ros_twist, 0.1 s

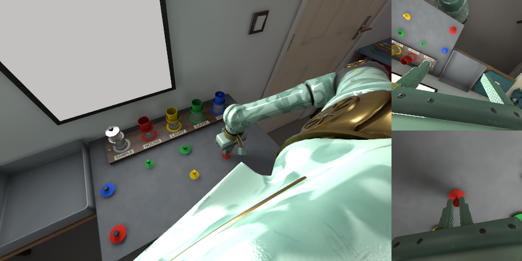R 267 -382 39, 0 0 -100, 25 97 0, 12. L 384 148 470, 0 0 -100, 0 100 0, 110. Base. Head -41 52. Camera 92 -50 630, 46 -41 -79, -66 -75 0

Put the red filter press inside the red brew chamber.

right_twist: {linear: {x: 0.034, y: 0.024, z: 0.083}, angular: {x: 0.00, y: 0.00, z: 0.00}}
right_gripper: {position: 0.007}
left_twist: {linear: {x: 0.000, y: 0.000, z: 0.000}, angular: {x: 0.00, y: 0.00, z: 0.00}}
left_gripper: {position: 0.110}
cmd_vel: {linear: {x: 0.000, y: 0.000}, angular: {z: 0.00}}
head: {pan: 0.00, tilt: 0.00}
